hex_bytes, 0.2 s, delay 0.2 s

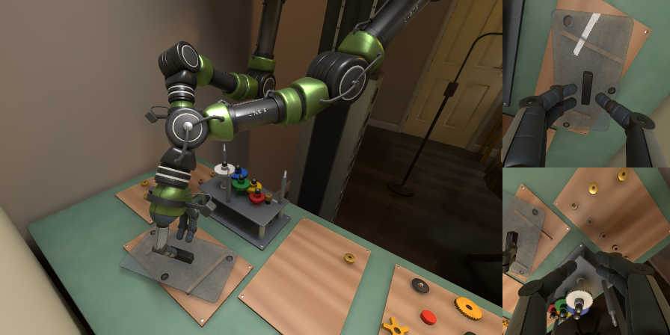R -151 312 530, 0 100 0, -20 0 98, 26, tips 0 -22 146, 12 21 146, -12 21 147. L -130 398 325, 1 100 0, -32 0 -95, 26, tips 0 22 145, 12 -21 147, -12 -21 147. Base. Camera 459, 3 53 85, 100 -6 0

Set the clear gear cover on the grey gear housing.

9D586C964808809790C9D800800800800800800800800800800800800800800800CAB800800800800800800800800800800800800
